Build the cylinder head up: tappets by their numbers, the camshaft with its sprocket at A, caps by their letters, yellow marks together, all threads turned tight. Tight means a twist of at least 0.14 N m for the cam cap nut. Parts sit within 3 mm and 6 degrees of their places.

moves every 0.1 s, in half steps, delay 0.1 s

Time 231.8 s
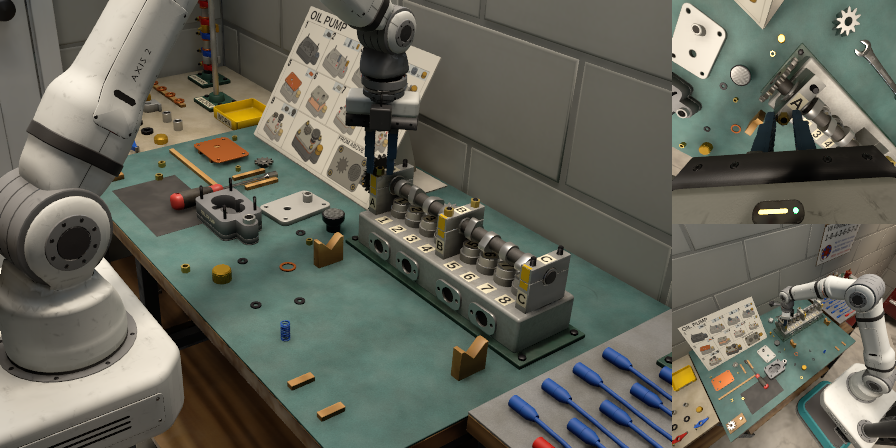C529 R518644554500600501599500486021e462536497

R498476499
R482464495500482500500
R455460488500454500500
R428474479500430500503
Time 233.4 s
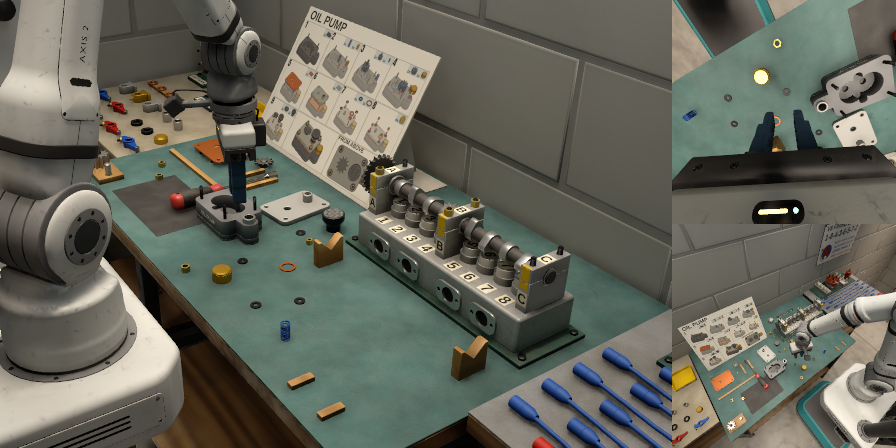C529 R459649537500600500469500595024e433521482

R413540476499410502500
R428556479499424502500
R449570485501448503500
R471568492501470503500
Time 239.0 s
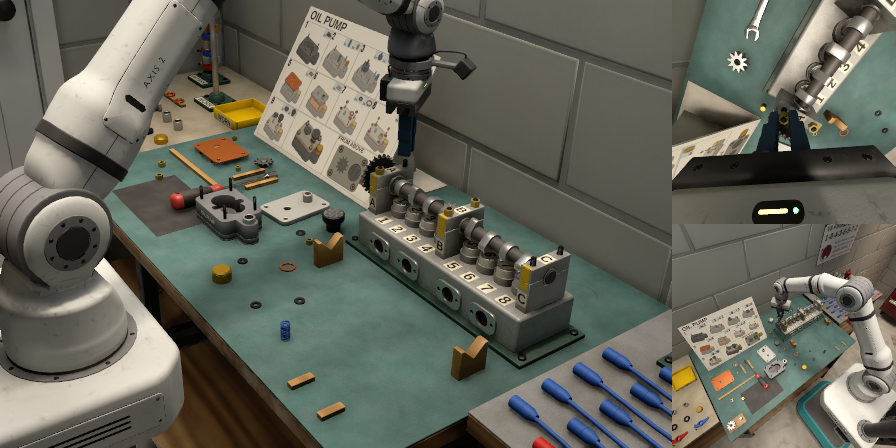C529 R528640561500600501469500405012e468542501

R500514500
R500512500500506500500
R500508500500544500500
R500504500500588500500
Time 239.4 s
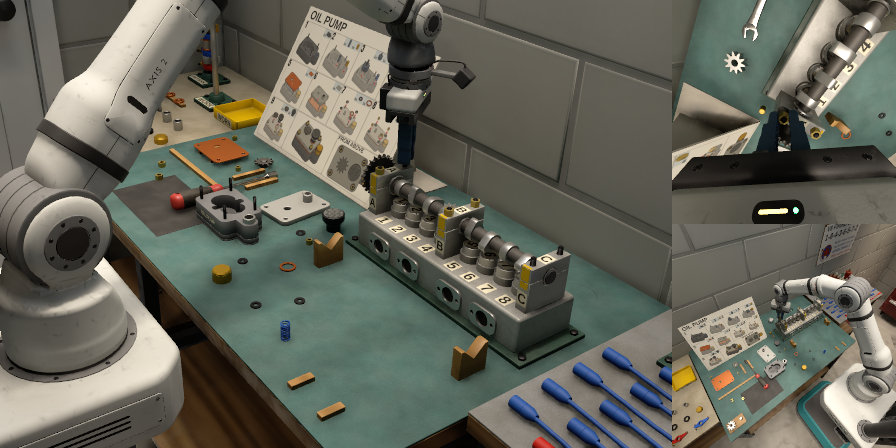C529 R528643561500600500467500406012e469543502

R500504500500612500500
R500504500500616500500
R500504500500616500500
R500504500500616500500
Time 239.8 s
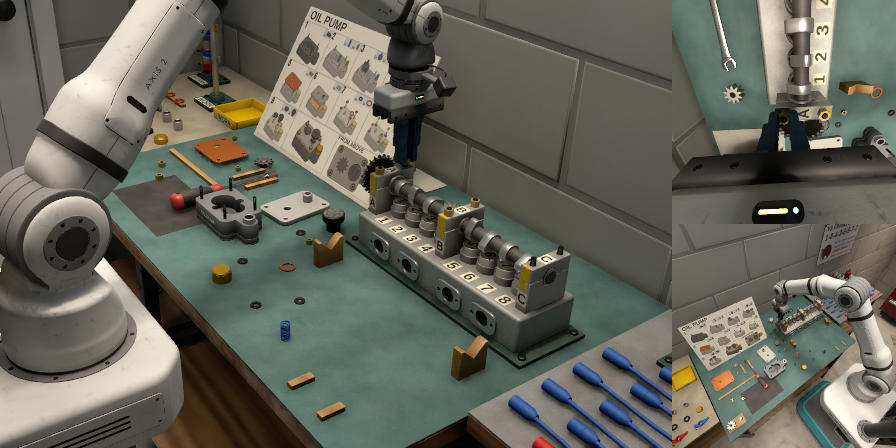C529 R528643561500600501414500449012e469543502

R502502501500616500500
R502502501500616500500
R502502501500618500500
R502502501500618500500
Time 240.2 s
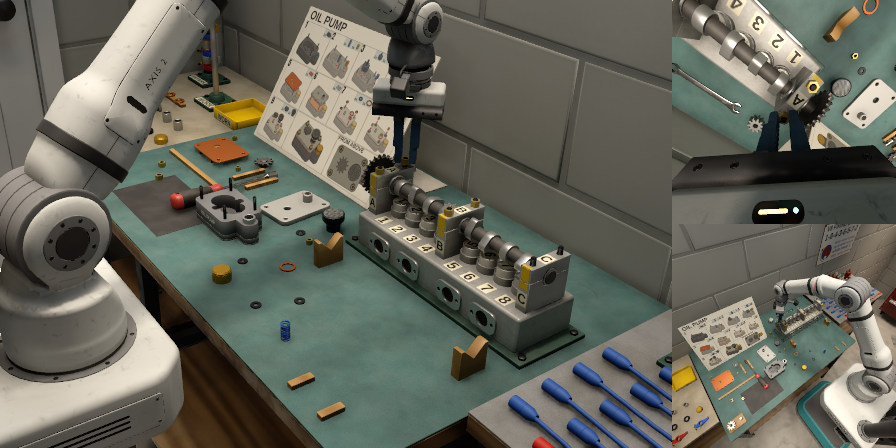C529 R528643561500600501404500528012e469543502

R502502501501616498500
R502502501501616498500
R502502501500616500500
R502502501502616501500
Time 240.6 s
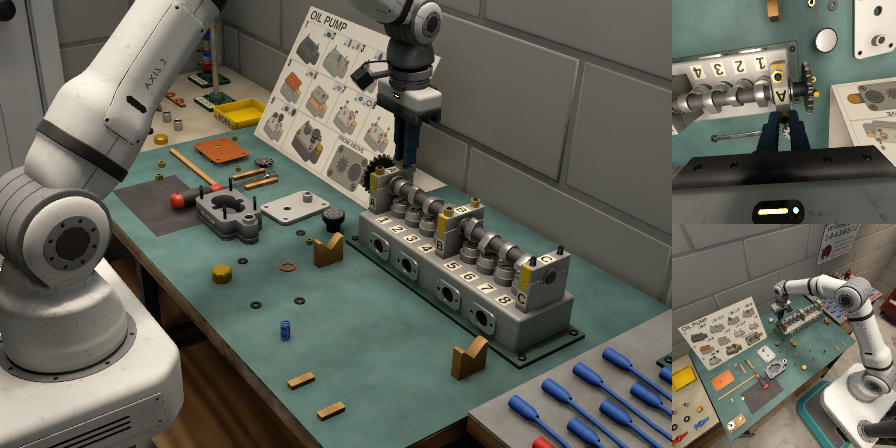C529 R528643561500600501455499590012e469543502

R502502501502616501500
R502502501500618500500
R502502501500618500500
R503500499500616500500
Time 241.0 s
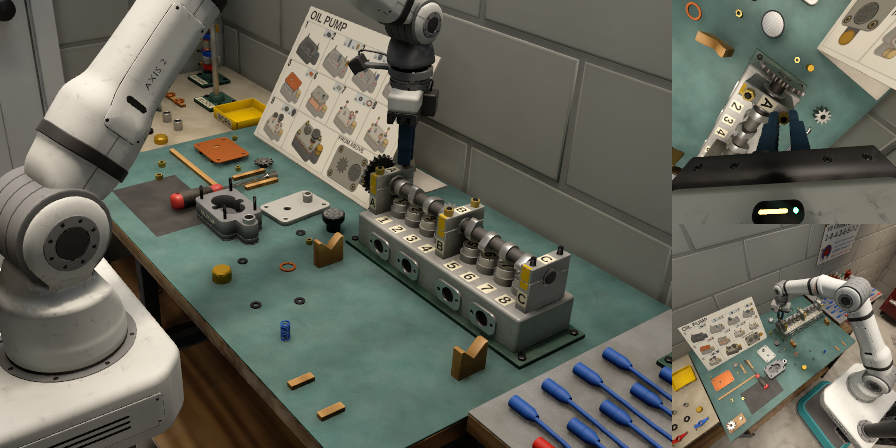C529 R528643561500600501536499593012e469543502

R501500498500616500500
R501500498500616500500
R501500498500616500500
R501500498500614500500
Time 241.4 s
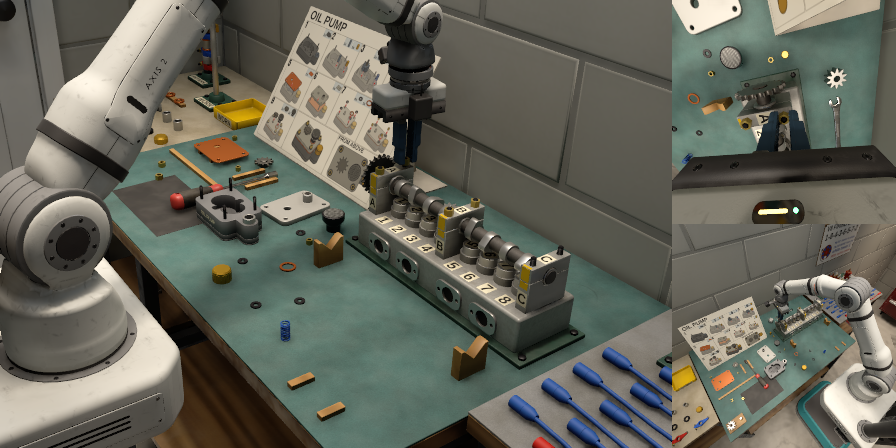C529 R528643561500600501593500537012e469543502

R501500498500614500500
R500500500500608500500
R500500500500570500500
R500500500500528500500
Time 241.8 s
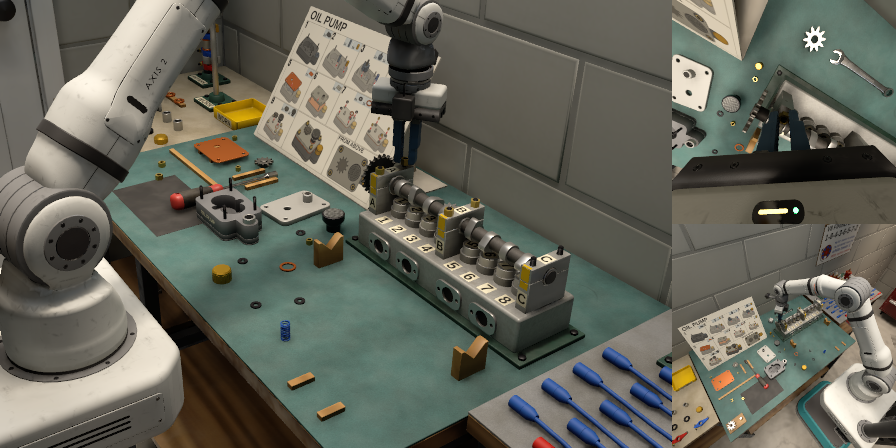C529 R528643561500600501591501459012e469543502

hold
hold
R500500500500500500510
R500500500500500500508
hold
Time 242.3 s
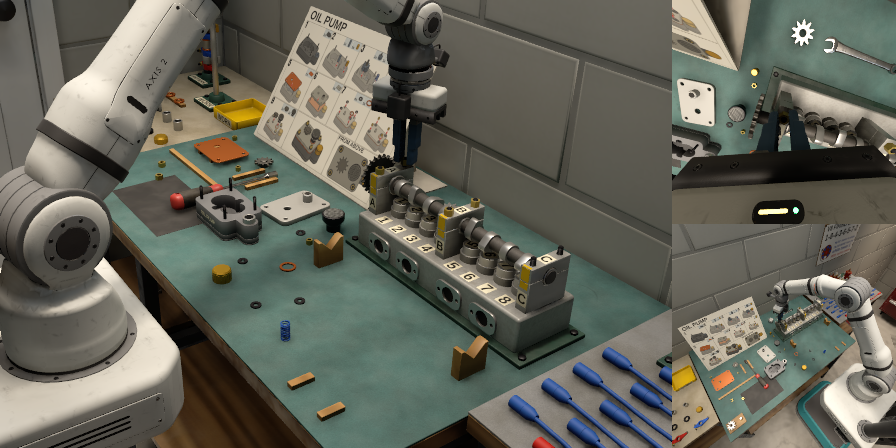C529 R528643561500600501585501447012e469543502

hold
R500500500500492500500
R500498500500452500500
R500498500500408500500
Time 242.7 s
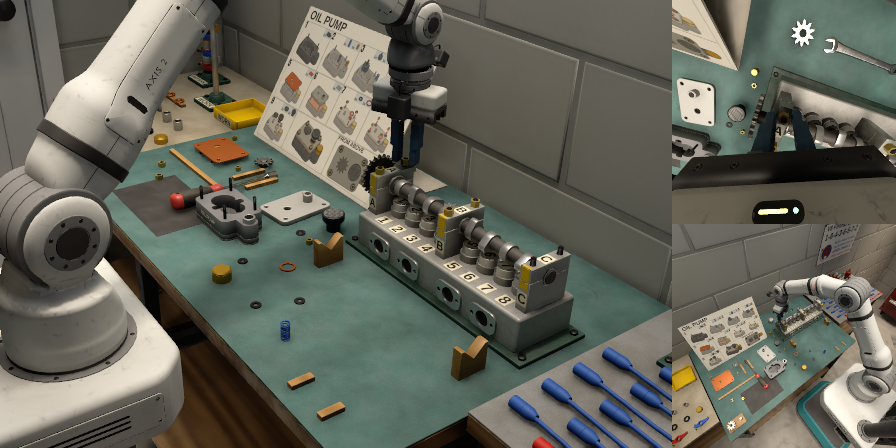C529 R528643561500600501586501449020e469543502

R500500500500382500500
R498500499500378500500
R498500499500378500500
R500498500499378502500
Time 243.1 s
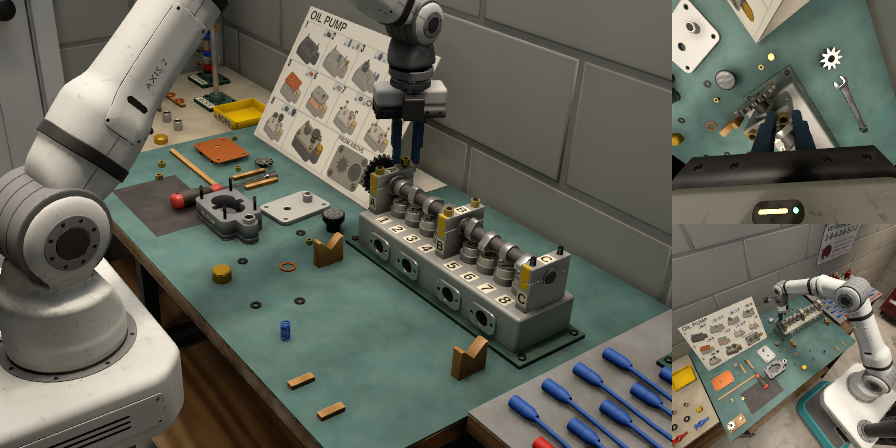C529 R528643561500600501598500521020e469543502

R501500498499378502500
R501500498500378500500
R498500499500378500500
R500498500500378500500
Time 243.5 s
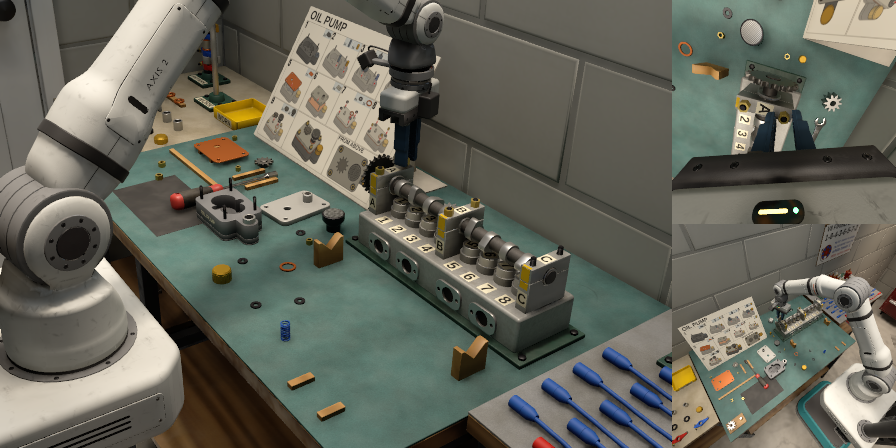C529 R528643561500600500547500588020e469543502

R500500500499378502500
R500500500499378502500
R500500500500378500500
R500500500500378500500
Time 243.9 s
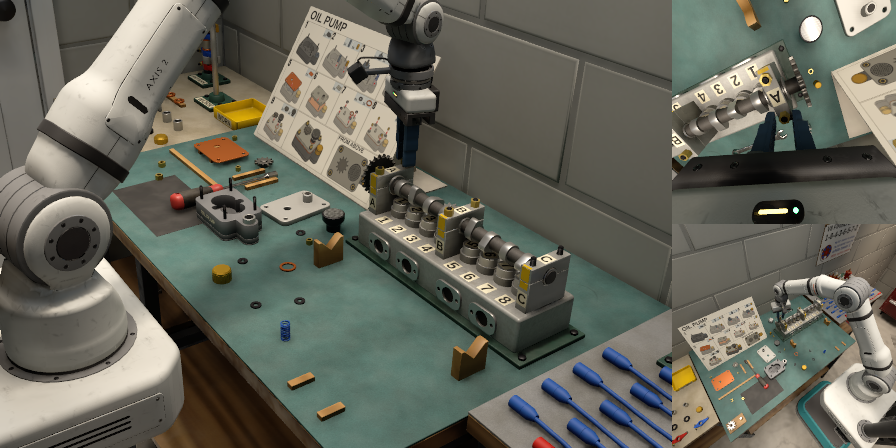C529 R528643561500600500463500593020e469544502

R500500500500378500500
R500500500500378500500
R500500500500378500500
R500498500500378500500
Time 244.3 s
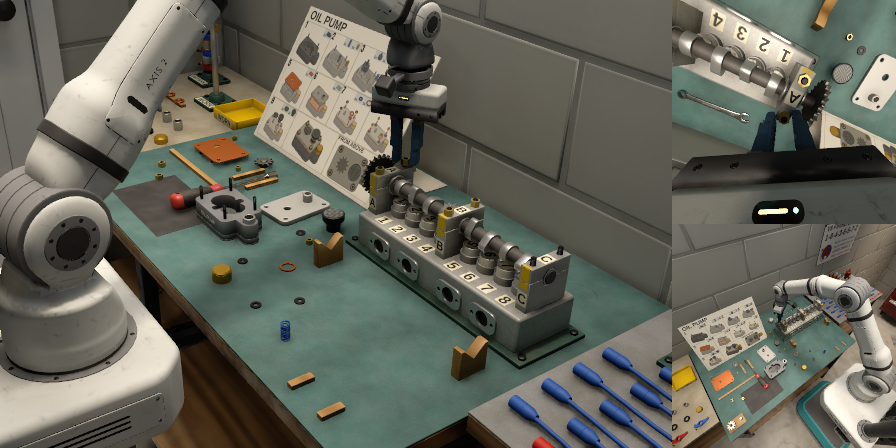C529 R528643561500600500405501531020e469543502

R500500500500378500500
R500500500500378500500
R500500500500378500500
R500498500500378500500
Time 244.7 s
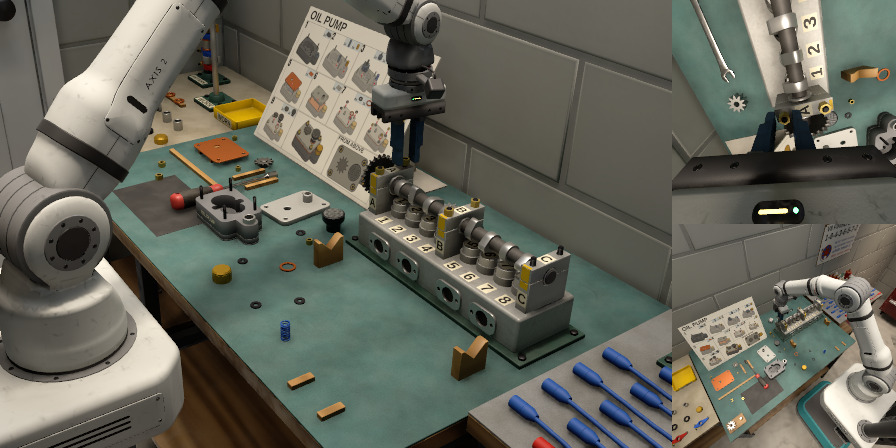C529 R528643561501600501415501447020e469543502

R498500499500378500500
R498500499499386502486
R500500500499426502500
R500500500500470500500
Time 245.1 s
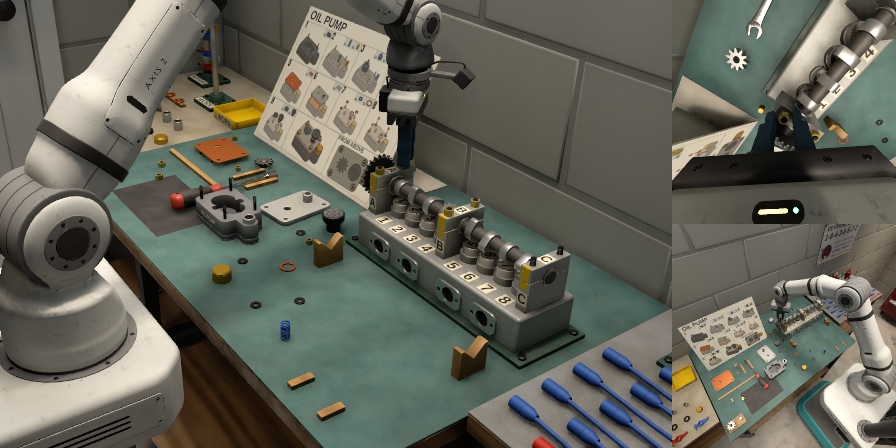C529 R528643561500600501484501401020e469543502

hold
R500498500
hold
R500498500500508500500
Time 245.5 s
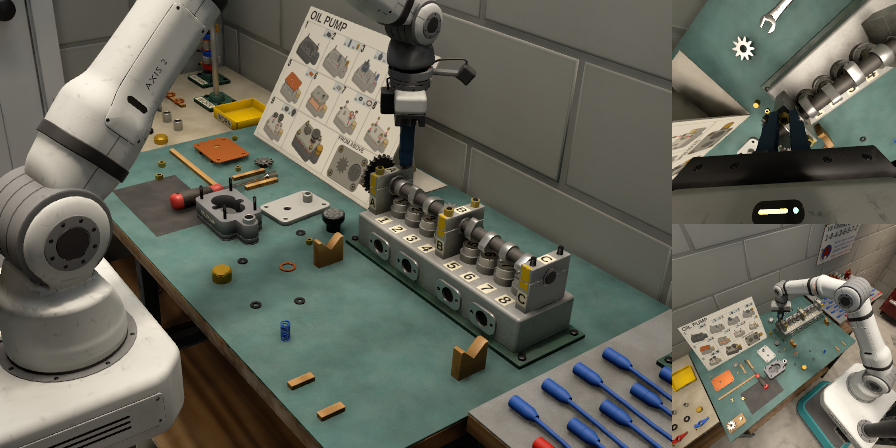C529 R528643561500600501497501400012e469543502

R500498500500548500500
R500498500500594500500
R500498500500618500500
R500498500500622500500
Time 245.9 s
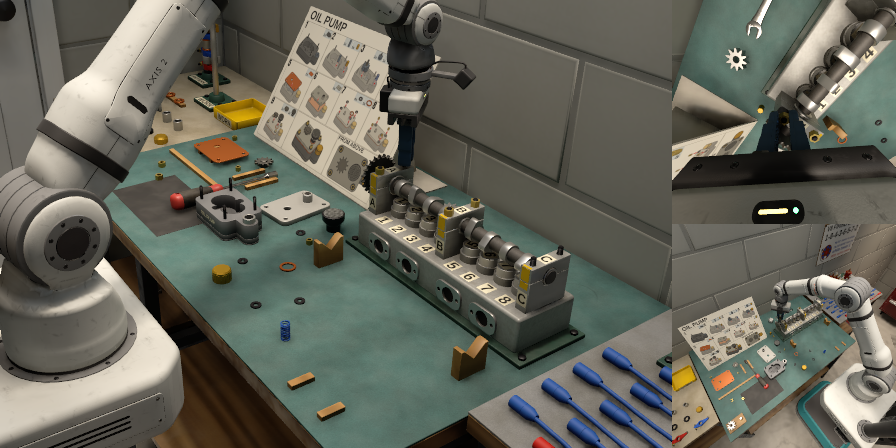C529 R528643561500600501465501406012e469543502

R500498500502622501500
R500498500502622501500
R499498502500622500500
R499498502500622500500
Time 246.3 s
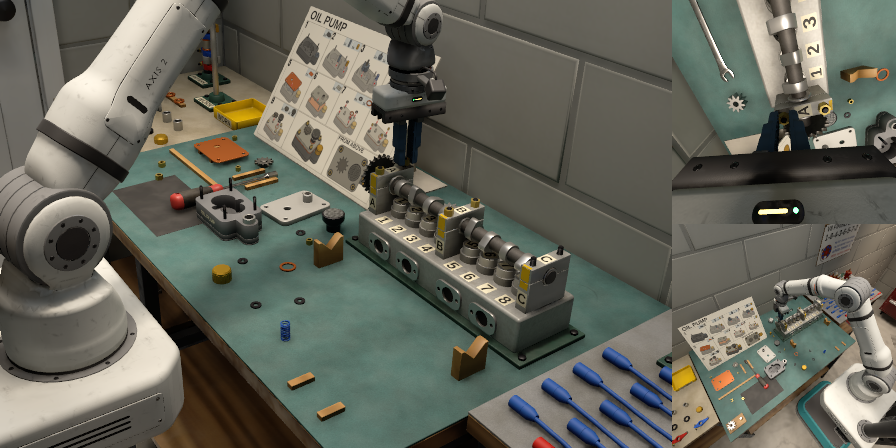C529 R528643561500600501406500467012e469543502

R502498501500622500500
R502498501500622500500
R502498501500622500500
R502498501500622500500
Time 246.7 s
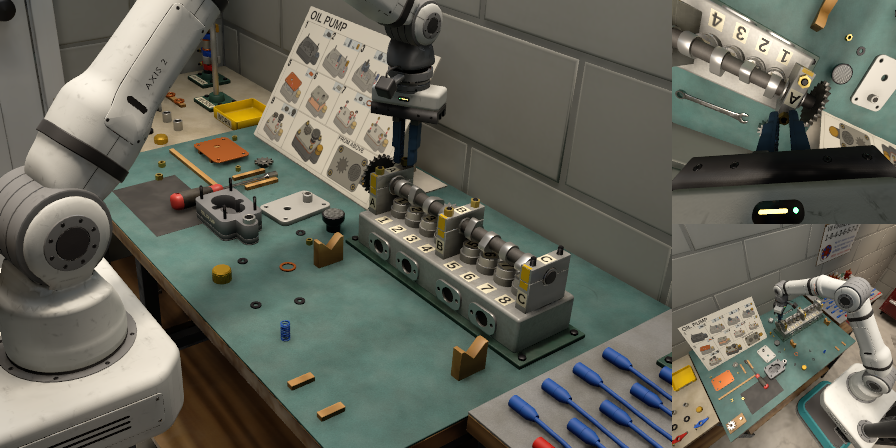C529 R528643561500600500414500551012e469543502

R502498501500622500500
R502498501501622498500
R502498501501622498500
R502498501501622498500
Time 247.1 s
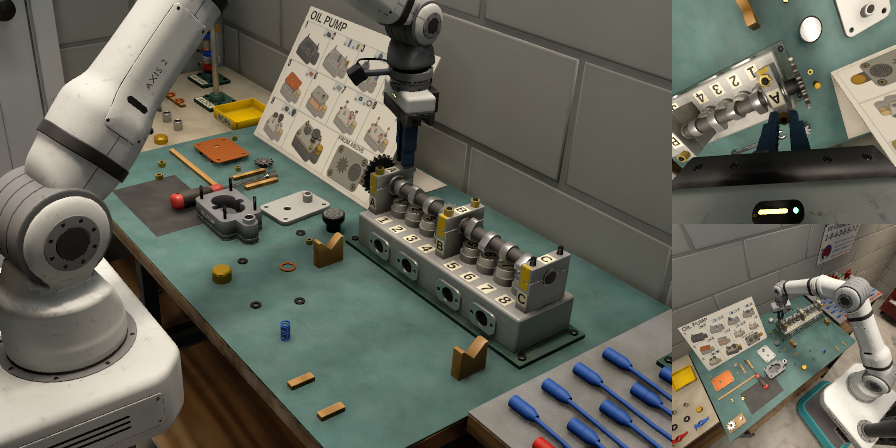C529 R528643561500600500483500599012e469543502

R502498501502622501500
R502498501502622501500
R502498501500622500500
R502498501501622498500
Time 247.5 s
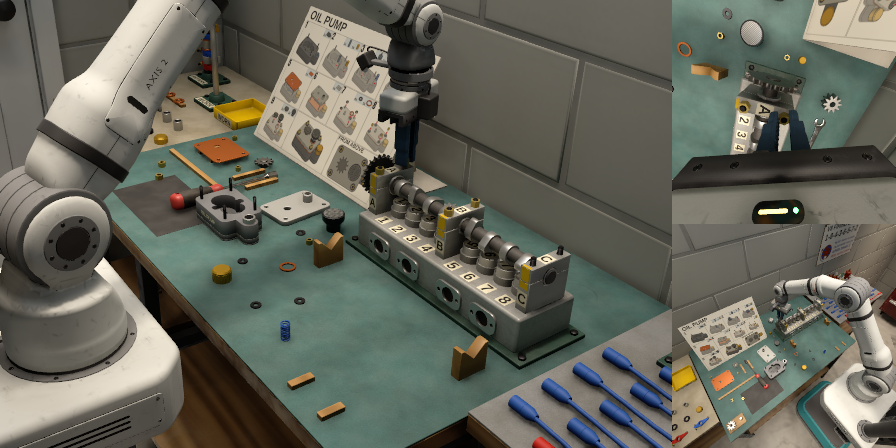C529 R528643561499600501565500576012e469543502

R500498500501622498500
R500498500500622500500
R500498500500622500500
R500498500500614500500
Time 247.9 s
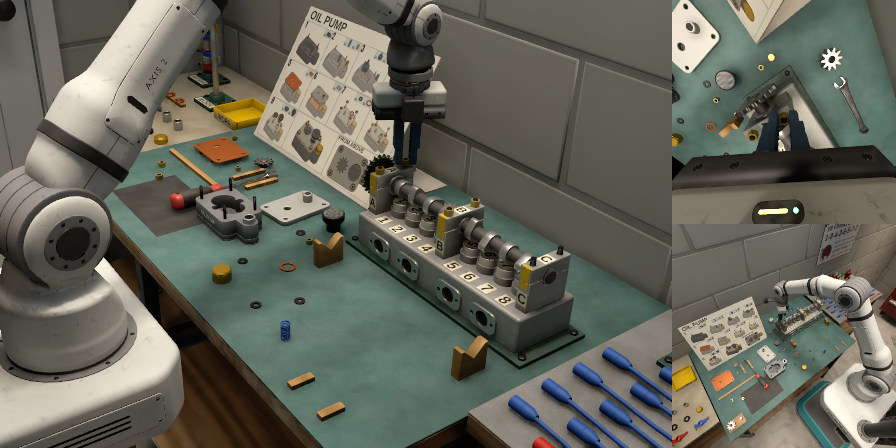C529 R528643561500600501600500500012e469543502

R500498500500574500500
R500498500500530500500
hold
hold
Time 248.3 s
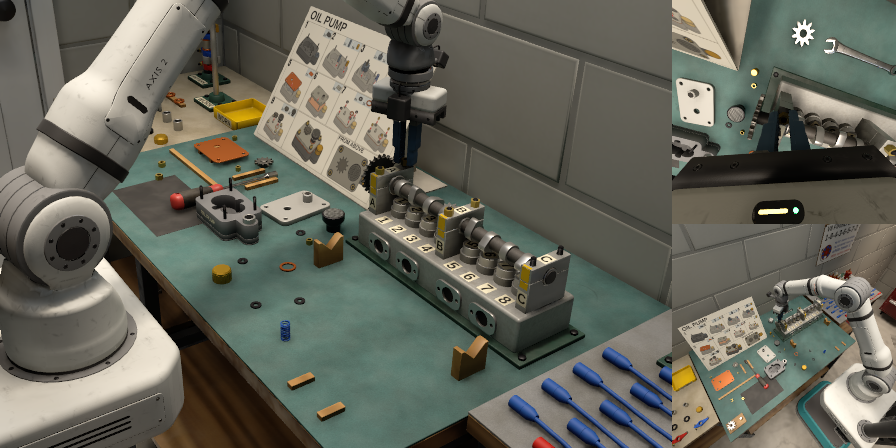C529 R528644561500600501585500448012e469543502

R500498500500500500510
R500498500500500500508
hold
hold
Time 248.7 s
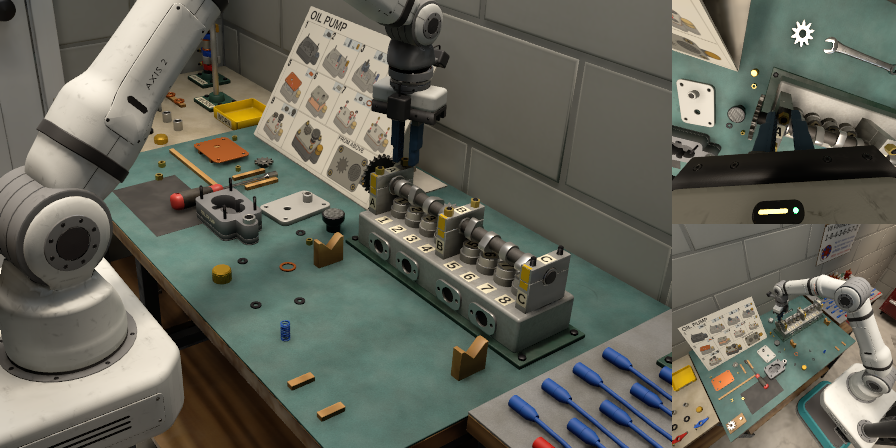C529 R528643561500600501585500447020e469543502

R500500500500492500500
R500500500500452500500
R498500499500408500500
R498500499499382502500
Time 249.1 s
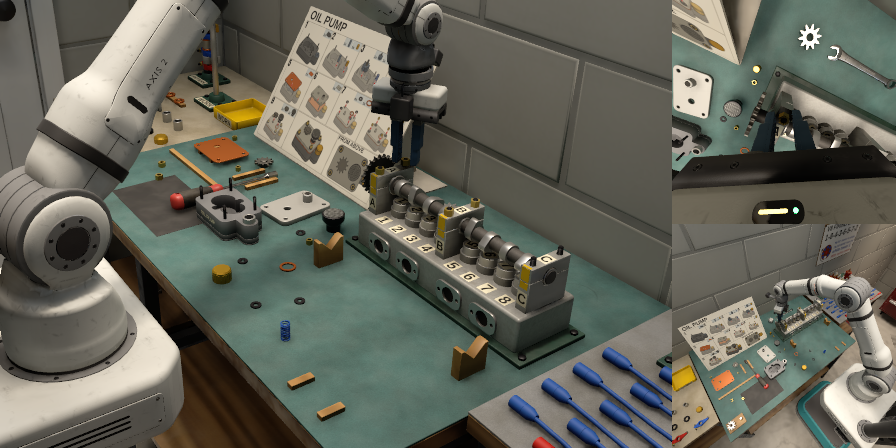C529 R528643561500600501595500468020e469543502

R498500499499378502500
R500500500500378500500
R501500498500378500500
R501500498500378500500
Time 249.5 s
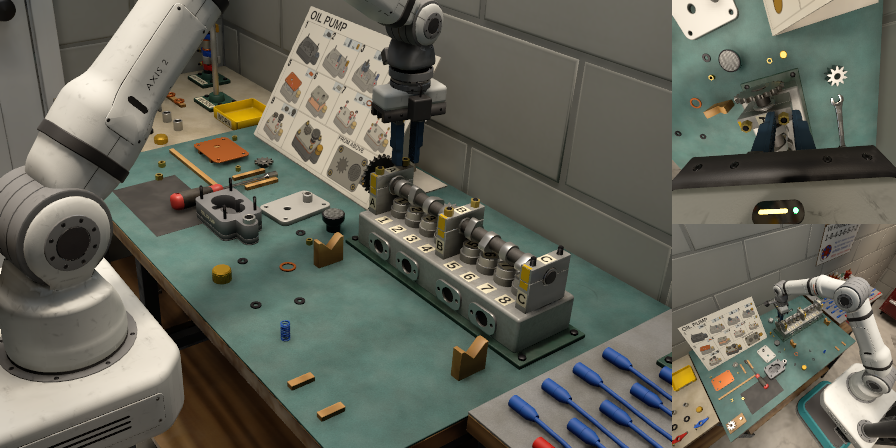C529 R528643561500600500586500551020e469544502

R500500500499378502500
R500500500499378502500
R500498500500378500500
R500500500500378500500
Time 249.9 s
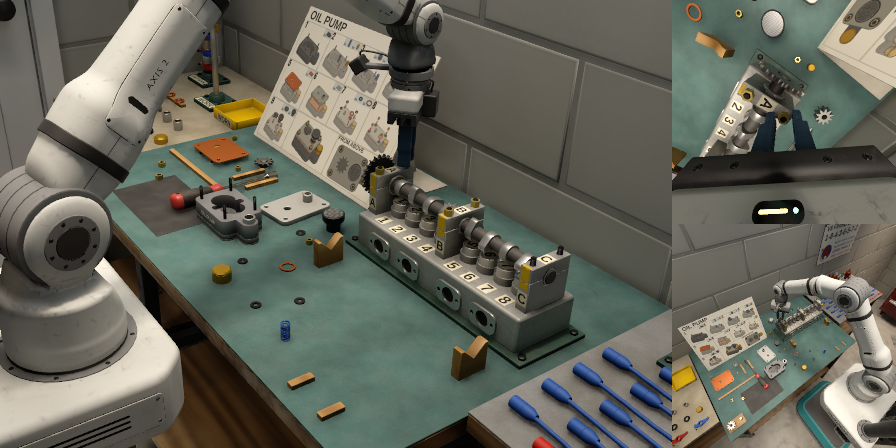C529 R528643561499600500516500599020e469544502

R500500500500378500500
R500500500499378502500
R501498498499378502500
R501498498500378500500
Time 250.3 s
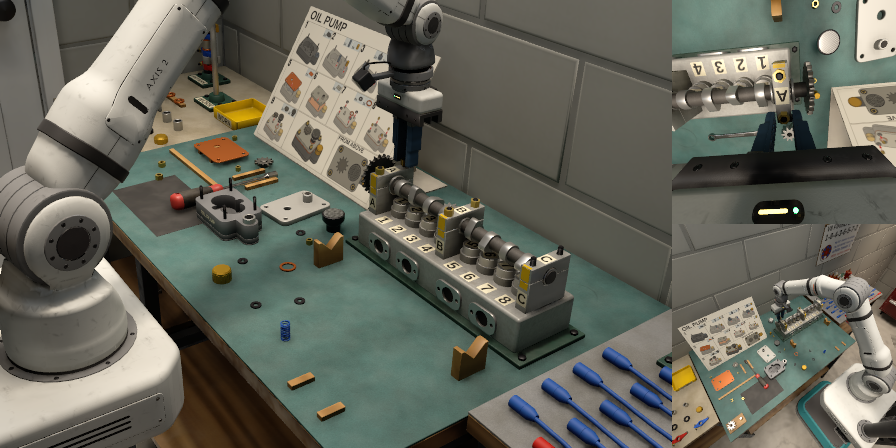C529 R528643561500600499435500576020e469544502

R500500500500378500500
R498500499500378500500
R500500500500378500500
R500500500500378500500
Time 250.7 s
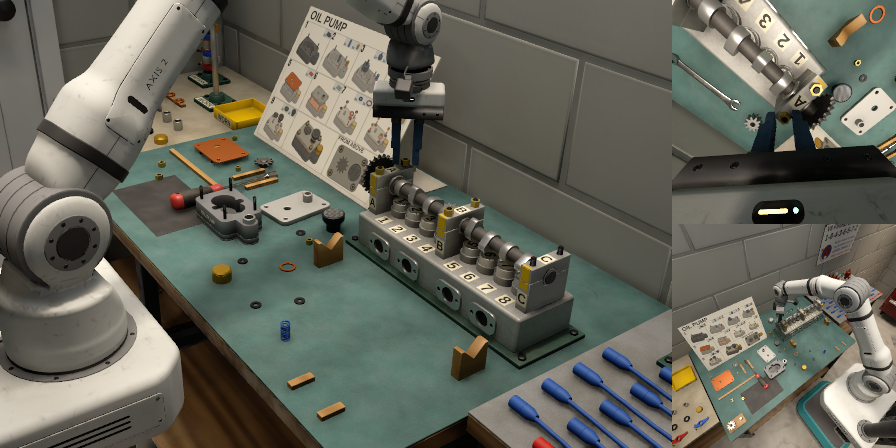C529 R528644561501600500400501499020e469544502

R500498500500378500500
R500498500500378500500
R500498500500378500500
R498500499499378502500
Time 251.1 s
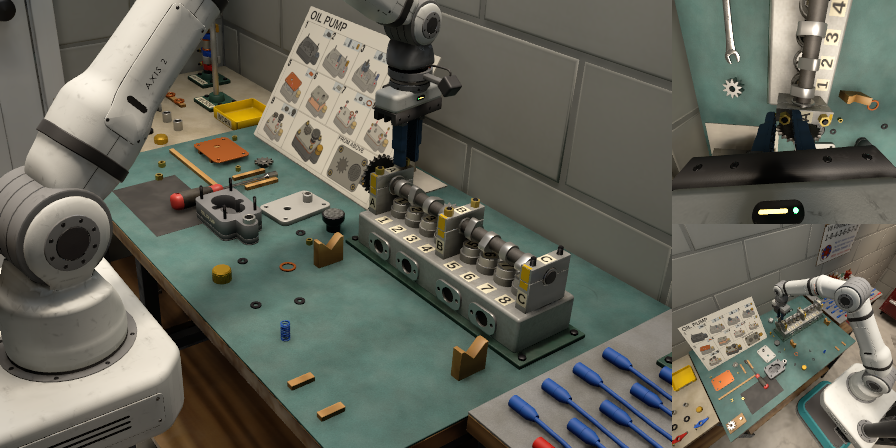C529 R528643561501600501437501423020e469543502

R498500499499386502486
R500500500500426500500
R500500500502470501500
hold
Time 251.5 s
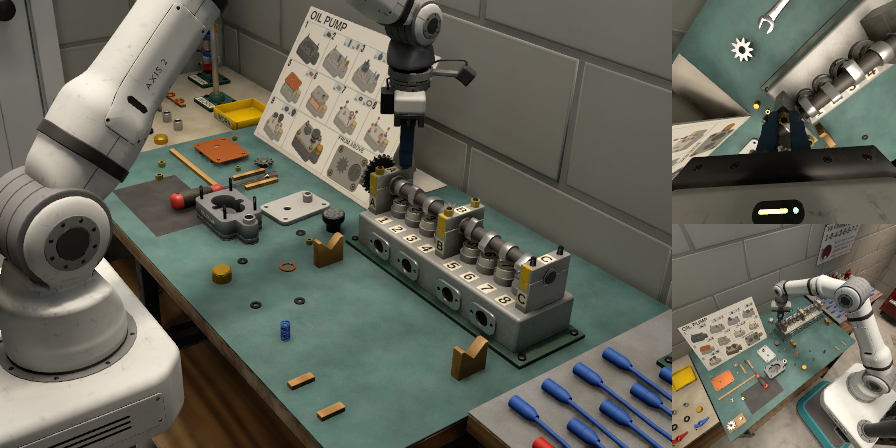C529 R528643561500600501497501400013e469543502

R500500500500508500500
R500500500500548500500
R500500500500594500500
R500500500500618500500
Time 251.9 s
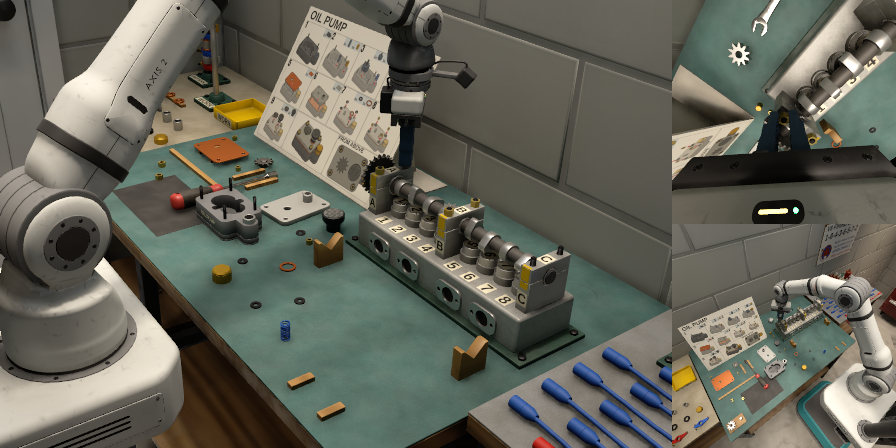C529 R528643561500600501484501401012e469543502

R500500500500622500500
R500500500500622500500
R500500500500622500500
R499500502500622500500
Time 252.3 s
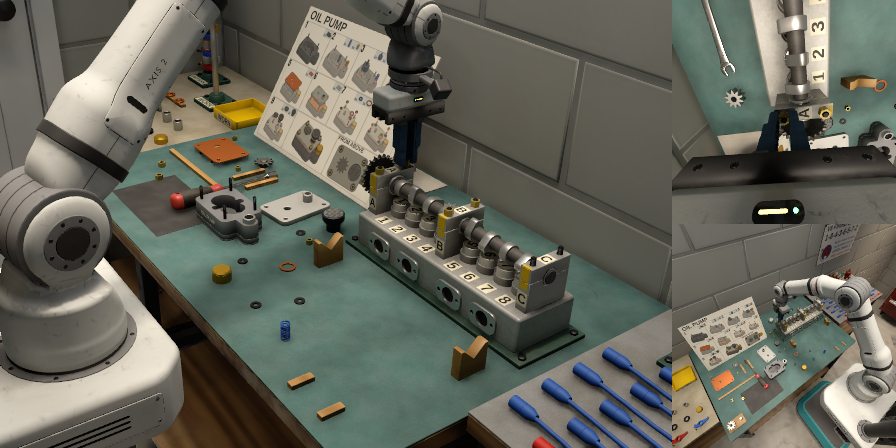C529 R528643561500600501410501456012e469543502

R499500502500622500500
R502500501502622501500
R502500501502622501500
R502500501500622500500
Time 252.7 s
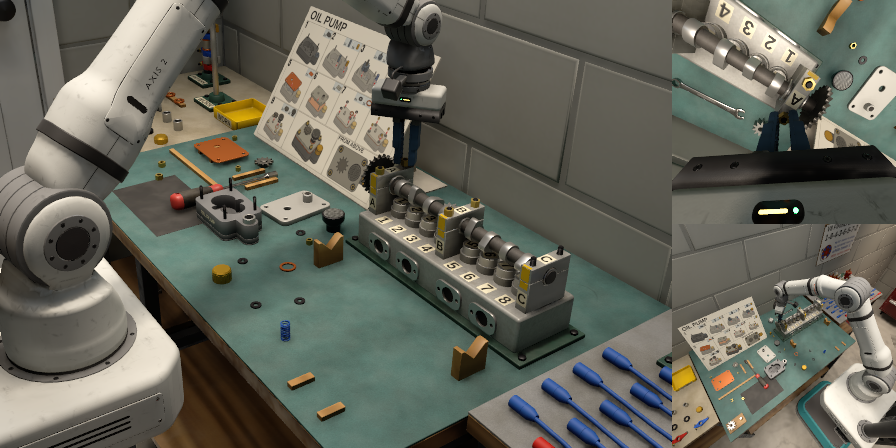C529 R528644561500600501409500541012e469543502

R502500501500622500500
R502500501500622500500
R502500501500622500500
R502500501500622500500
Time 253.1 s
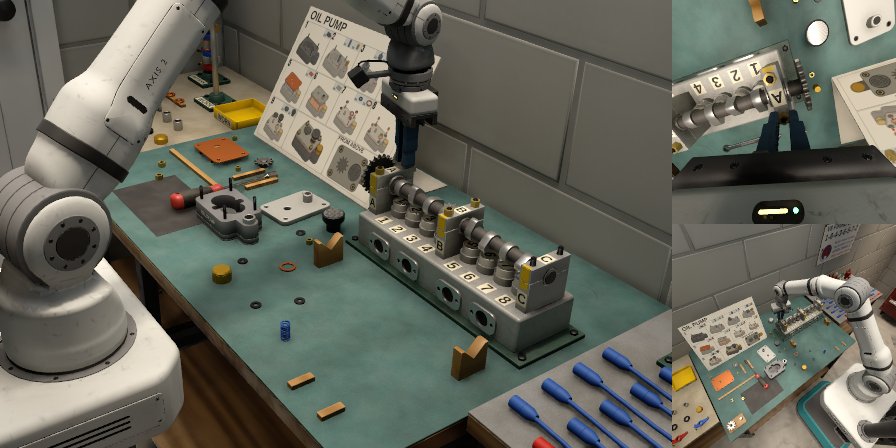C529 R528644561500600500472500596012e469543502

R502500501500622500500
R502500501501622498500
R502500501501622498500
R502500501500622500500
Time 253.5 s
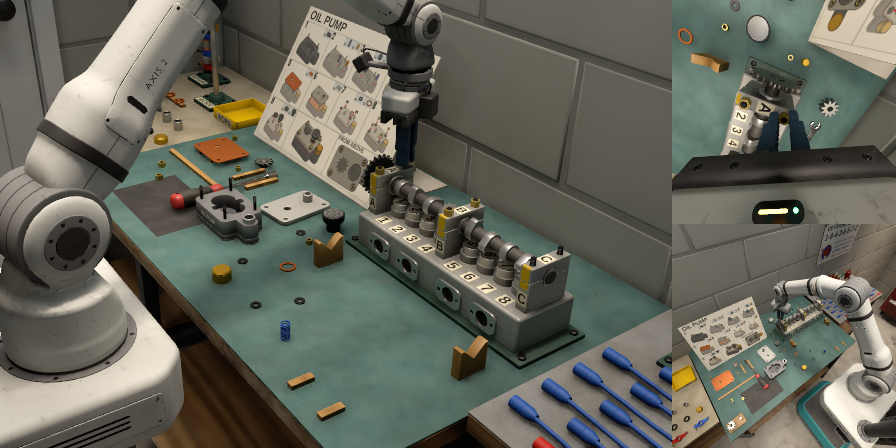C529 R528644561500600501556499583012e469543502

R502500501502622501500
R500500500501622498500
R500500500501622498500
R500500500500622500500
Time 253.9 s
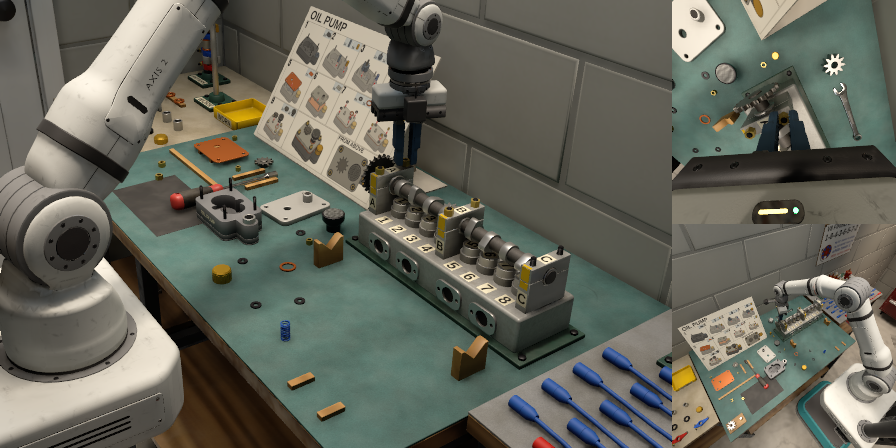C529 R528644561500600501598500522012e469543502

R500500500502616501500
R500500500500574500500
R500500500500530500500
hold
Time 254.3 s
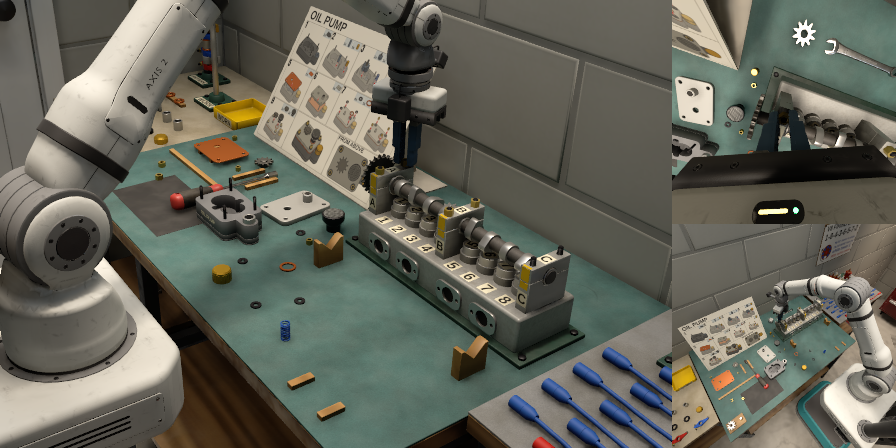C529 R528644561500600501586500448012e469543502

hold
R500500500500498500510
R500500500500500500508
R500500500500500500500
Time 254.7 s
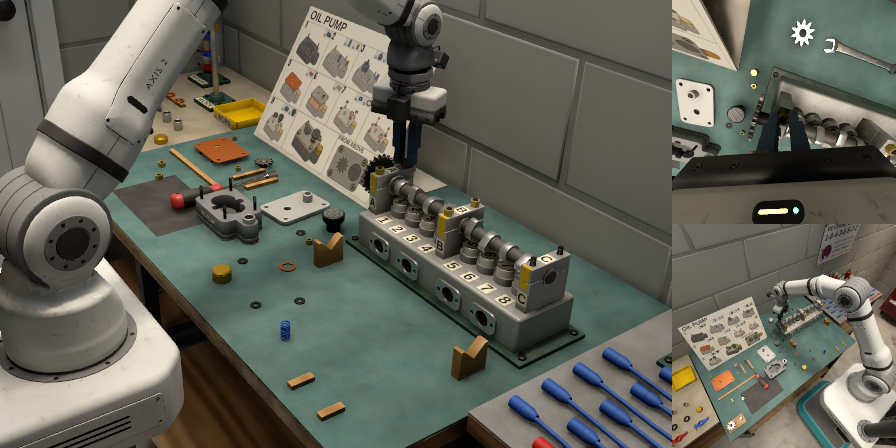C529 R528644561500600501585500448016e469543502

hold
R500498500500492500500
R500498500500452500500
R500500500500408500500
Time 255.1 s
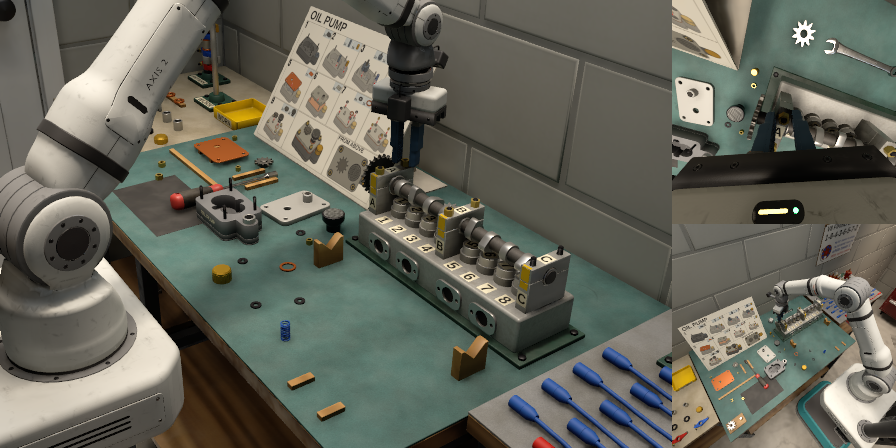C529 R528644561500600501588500452020e469543502

R498500499500382500500
R498500499499378502500
R500498500499378502500
R500500500499378502500
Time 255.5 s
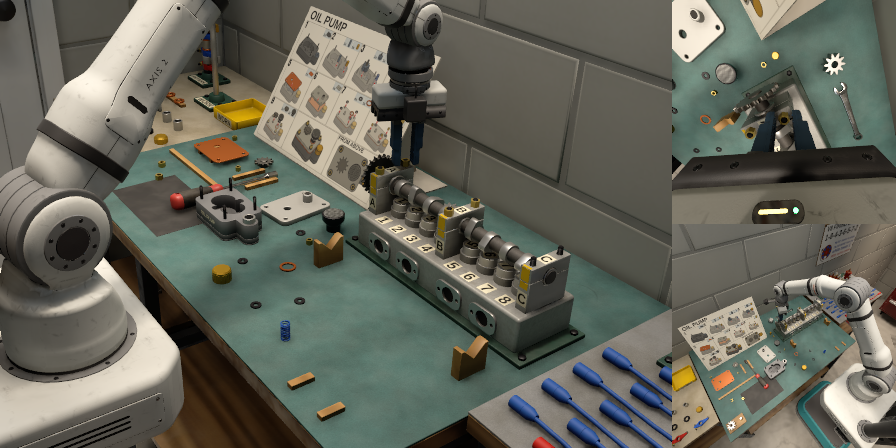C529 R528644561500600500595500531020e469544502

R501500498500378500500
R501500498500378500500
R500498500499378502500
R500500500499378502500
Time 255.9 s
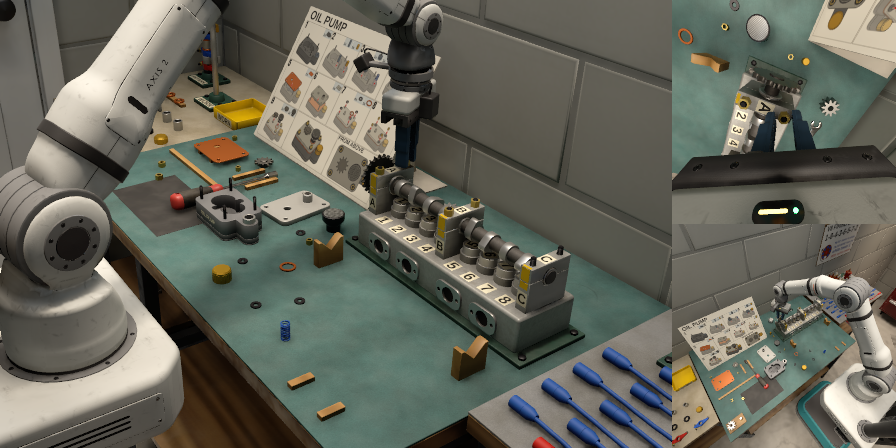C529 R528644561500600500537500593020e469544502

R500500500500378500500
R499500497500378500500
R498498499500378500500
R500500500499378502500
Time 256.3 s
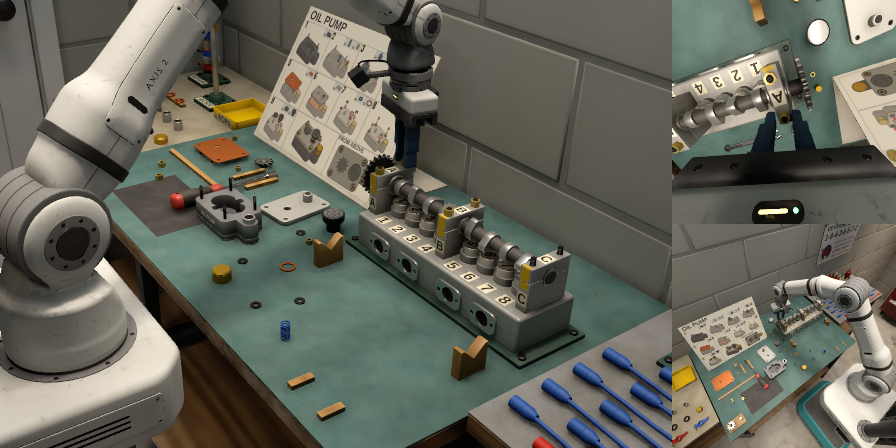C529 R528644561500600499453501588020e469544502

R500500500499378502500
R500500500500378500500
R500498500500378500500
R500498500500378500500
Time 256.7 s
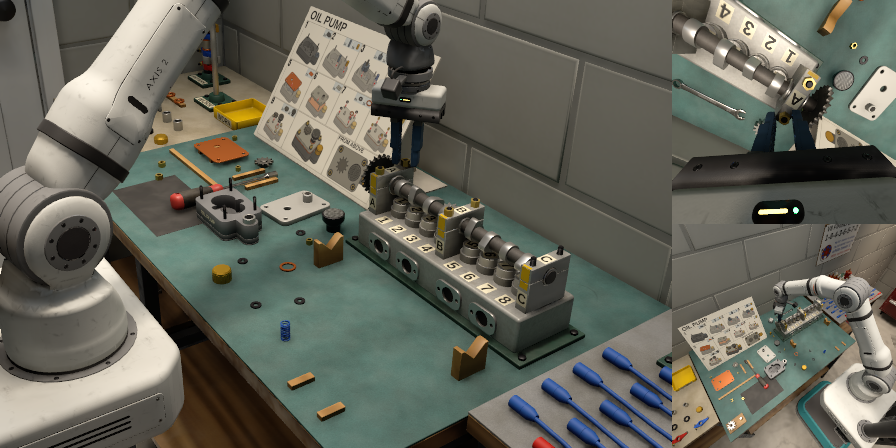C529 R528644561501600500402501521020e469544502

R500500500500378500500
R500500500500378500500
R500498500500378500500
R500500500499378502500
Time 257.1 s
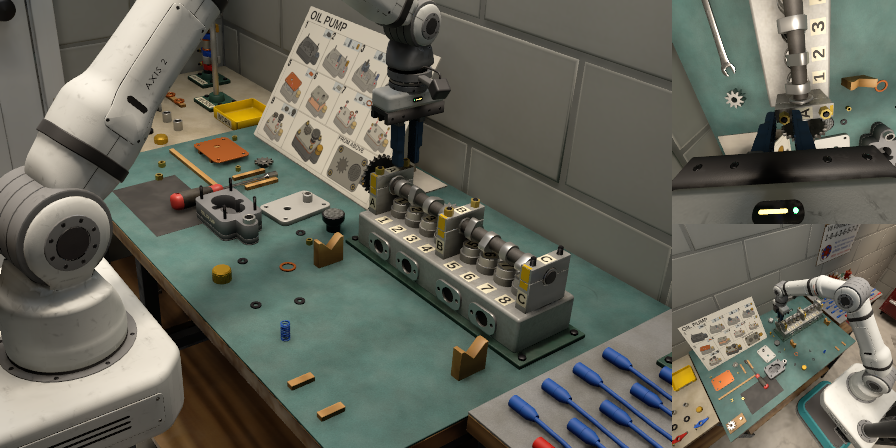C529 R528644561501600500421501438020e469543502

R500500500499378502500
R500500500502386501486
R500498500502426501500
R498498499500470500500
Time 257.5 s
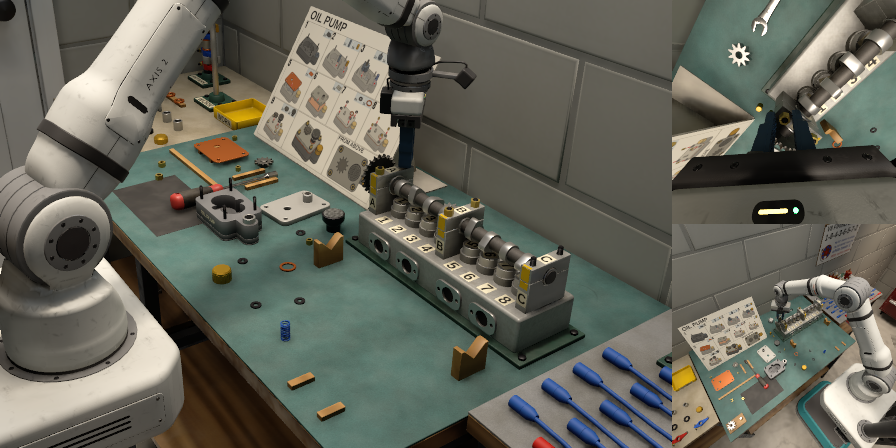C529 R528644561500600501491501400020e469543502

R500500500
hold
hold
R500500500500508500500
R500500500500548500500
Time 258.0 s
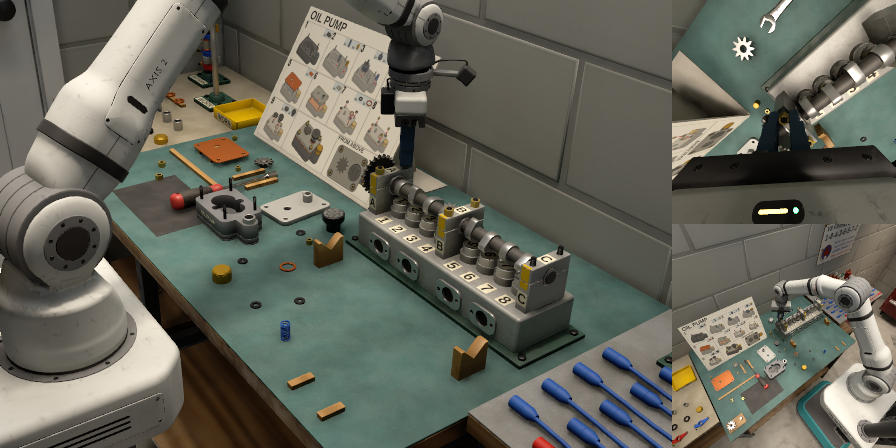C529 R528644561500600501497501400012e469543502

R500502500500592500500
R499502502500616500500
R499502502500622500500
R499502502500622500500
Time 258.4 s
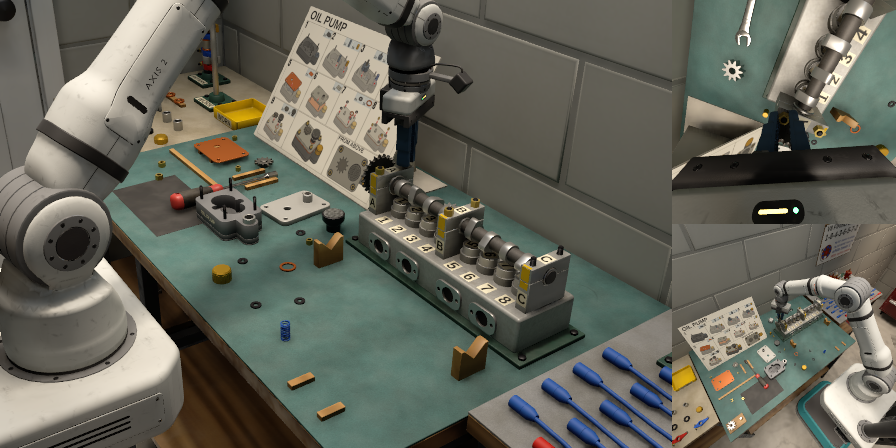C529 R528644561500600501446501416012e469543502

R499502502502622501500
R499502502502622501500
R499500502500622500500
R501500503500622500500
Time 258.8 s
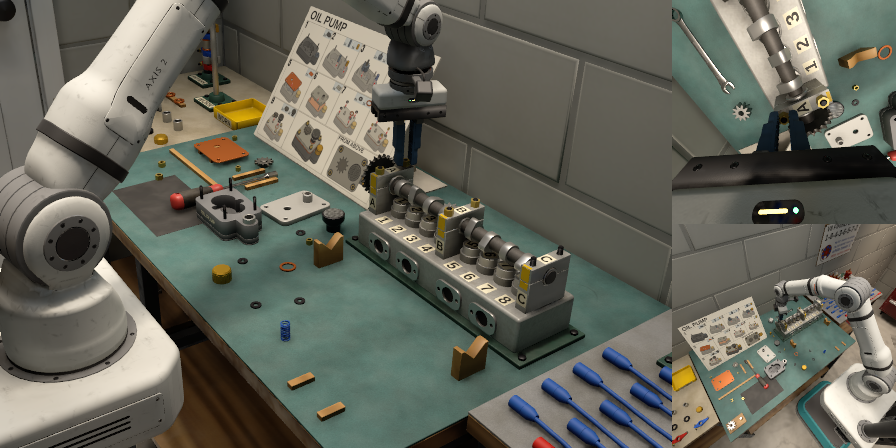C529 R528644561500600501401500487012e469543502

R501500503502622501500
R501500503502624501500
R501500503502624501500
R502500501500622500500
